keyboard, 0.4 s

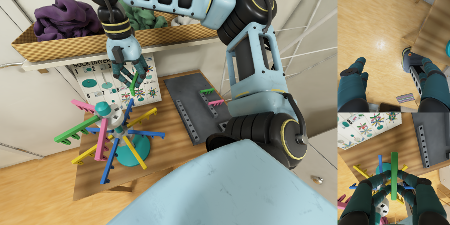R -114 242 307, 2 100 0, 100 -2 -5, 6, tips 18 -10 131, 19 12 131, -19 11 130, -19 -11 130. L -483 335 -68, 0 100 0, 79 0 62, 112, tips 19 66 131, 19 -66 131, -19 -66 131, -19 66 131. Base. Head -38 54. Camera 571, 0 81 59, 100 0 0

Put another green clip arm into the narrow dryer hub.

R> a54 r11 s37 q9 l1 x6
